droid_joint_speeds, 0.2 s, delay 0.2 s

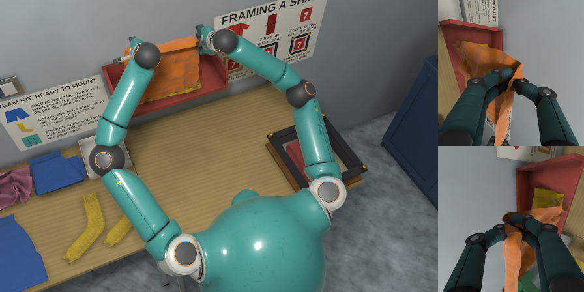R joints 113 40 -51 69 57 -88 -133, 648 -85 606, 82 3 -58, -58 -1 -82, 0, tips 0 -2 141, 12 8 145, -12 6 145. L joints 119 49 -61 69 -112 84 45, 645 140 631, 81 0 -58, 58 0 81, 0, tips 0 3 142, 12 -4 144, -12 -4 144. Torso joints 486. Base. Camera -374 307 1491, 53 -25 -81, -41 -91 1

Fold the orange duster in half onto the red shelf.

[-0.11, 0.03, -0.03, 0.02, -0.08, 0.14, -0.01, 1.00, 0.000, 0.000, 0.000, 0.000, 0.000, 0.000, 0.000, 0.000, 0.000, -0.08, -0.05, -0.04, 0.01, -0.13, -0.15, 0.08, 1.00, 0.000, 0.000, 0.000, 0.000, 0.000, 0.000, 0.000, 0.000, 0.000, 0.000, 0.000, 0.000, 0.00]
